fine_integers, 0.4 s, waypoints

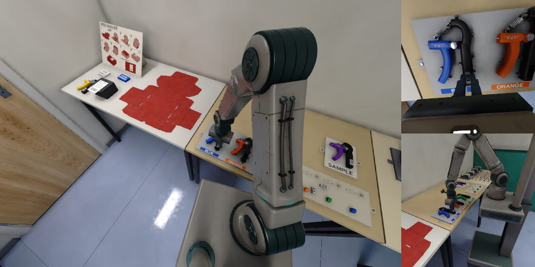R 395 189 866, 1 -1 -100, -19 -98 0, 11. Base. Camera -10 170 1563, 53 16 -83, 29 -96 0
39503,18911,86589,31213,-3002,165,1074,0,0,0

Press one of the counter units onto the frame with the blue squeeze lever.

39508,18925,86379,31201,-3145,181,2074,6,0,3
